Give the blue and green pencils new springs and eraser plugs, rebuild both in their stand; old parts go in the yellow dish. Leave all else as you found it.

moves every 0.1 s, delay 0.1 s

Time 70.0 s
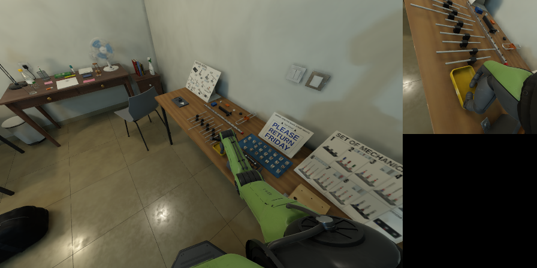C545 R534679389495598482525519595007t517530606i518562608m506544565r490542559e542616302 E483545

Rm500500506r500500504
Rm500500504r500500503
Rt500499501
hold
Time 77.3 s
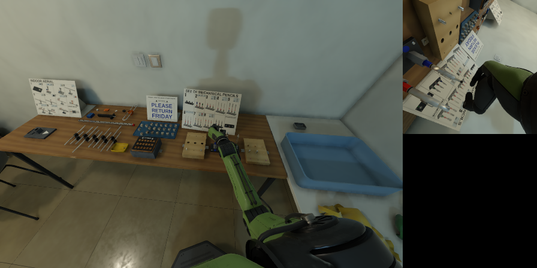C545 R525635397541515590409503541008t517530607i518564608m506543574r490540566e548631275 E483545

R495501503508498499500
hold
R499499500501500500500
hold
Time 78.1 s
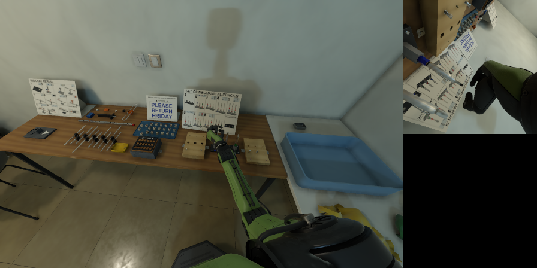C545 R523636398538500592408500538008t517530607i518564608m506543574r490540566e547632274 E483545

R499516501
R499512500
R499507500
hold
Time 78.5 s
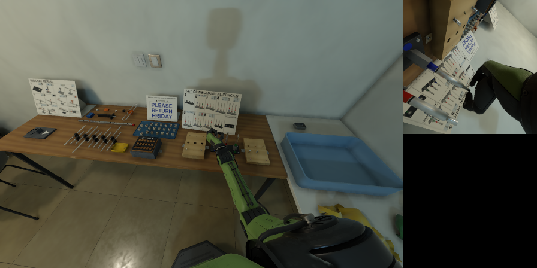C545 R523642398538500593407500538008t517530607i518564608m506543574r490540566e545632274 E483545

hold
Rt500504500i500495500
Rt500505500
Ri500494500
Ri501494500
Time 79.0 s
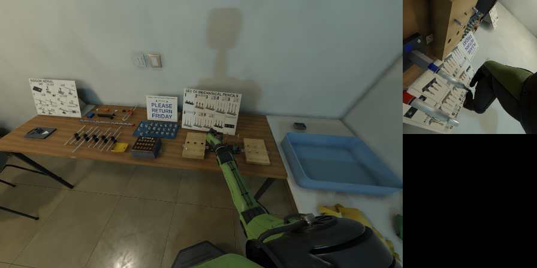C545 R523642399538500593407500538004t517533607i518561608m506543574r490540566e545632275 E483545

Ri501494500
Rt500501499i501494499
Rt500502499i500495499
Rt500503499
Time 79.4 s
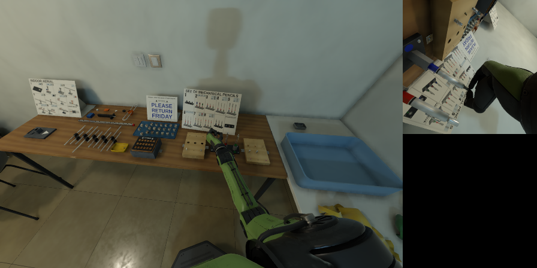C545 R523642398538500593407500538000t517535607i519554608m506543574r490540566e545632275 E483545

Rt501502499i501497498
Rt501509495i502491494m500500497r500500498
Rt502515490i503485489r500500497
Rt502516490i503485489m500500497
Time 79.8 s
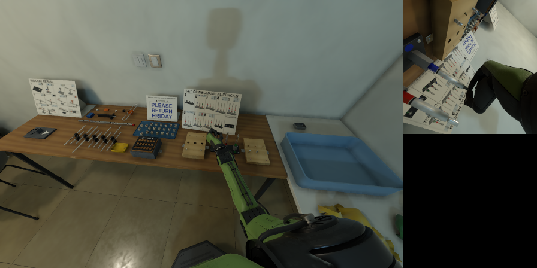C545 R523642399538500593407500538000t518537606i519552608m506543574r490540566e545632275 E483545

Rt502517490i503483488m500500497r500500497
Rm500500497r500500497
Rm500500497
Rm500500497r500500497
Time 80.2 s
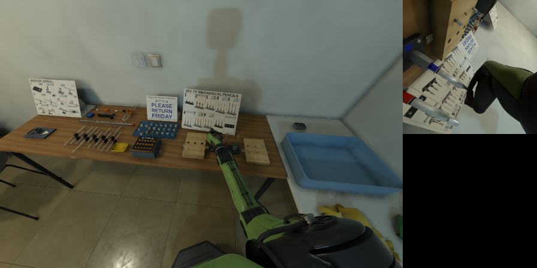C545 R523642399538500593407500538000t518537606i520551608m506543569r490540562e545632275 E483545

hold
Rm500500497r500501497
hold
Ri503484487m500500497r500501498
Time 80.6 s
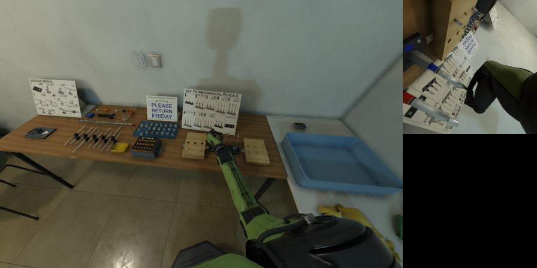C545 R523642399538500593407500538000t518537606i520551608m506543566r490540559e545632275 E483545

hold
hold
R500498500m500501499r500501499
R500497500
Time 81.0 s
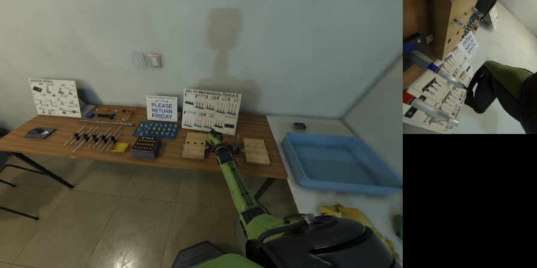C545 R523642399538500593407500538000t518537606i520551608m506543564r490541557e545632275 E483545

R500496500500500500500
R500495500
R500494500
R500493500
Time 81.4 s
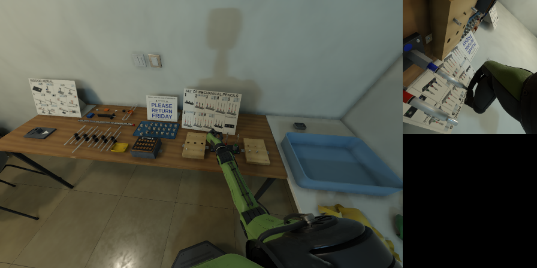C545 R523641398538501592408500538000t518537606i520551608m506544563r490542556e545632274 E483545

R499492499
R499491499
R499492499
R500500499
